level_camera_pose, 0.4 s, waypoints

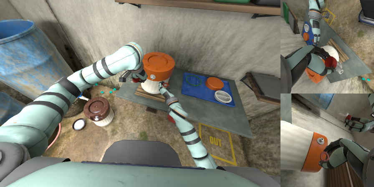R 159 448 397, 30 21 93, -83 -43 36, 29, tips 13 18 104, 20 59 105, 6 60 105. L -22 369 376, -41 77 49, -89 -45 -3, 29, tips 12 -18 104, 21 -61 105, 5 -59 105. Base. Camera 1495, 0 80 60, 100 0 0
R540612349530521593417457536029t500500500i500500500m500500500 L495592344459577549411455497029t500500500i500500500m500500500 B500500500

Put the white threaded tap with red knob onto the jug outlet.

R525610352532503595412465531026t500503500i500499500m500499499 L481590349479572567424446535014t503475492i498513497m500512496
